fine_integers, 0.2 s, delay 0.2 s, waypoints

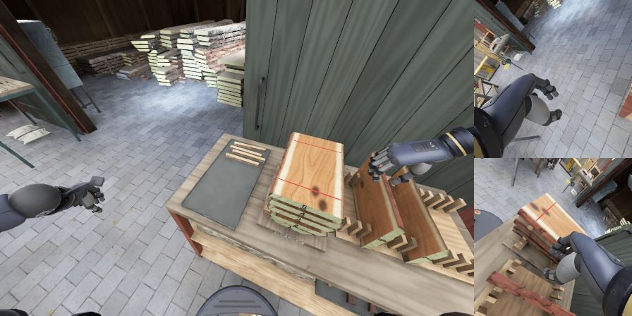R 412 -433 1129, 1 0 -100, 30 95 0, 34, tips 15 22 124, 21 72 125, 4 71 125, -12 72 121, -27 74 109. L 406 484 992, 0 0 -100, -84 -55 0, 29, tips 14 -25 124, 24 -68 125, 6 -69 126, -10 -40 66, -22 -39 59. Base. Head 0 45. Camera 132 1 1497, 71 0 -71, 0 -100 0
41250,-43270,112858,4834,30978,-48,3419,1468,2223,12445,2077,7155,12526,407,7130,12481,-1221,7158,12139,-2699,7420,10936,40571,48363,99156,27627,-14936,87,2862,1449,-2461,12431,2409,-6785,12525,610,-6861,12570,-1009,-4008,6585,-2155,-3884,5937,0,0,0,12,7865

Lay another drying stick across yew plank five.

41214,-43316,112870,4779,31068,-134,3421,1536,2178,12459,2079,7195,12528,402,7183,12485,-1223,7242,12140,-2706,7433,10936,40571,48363,99156,27610,-14973,82,2874,1466,-2466,12432,2407,-6790,12523,608,-6866,12567,-1018,-4000,6536,-2133,-3925,5928,34,-4,-2362,-51,7865
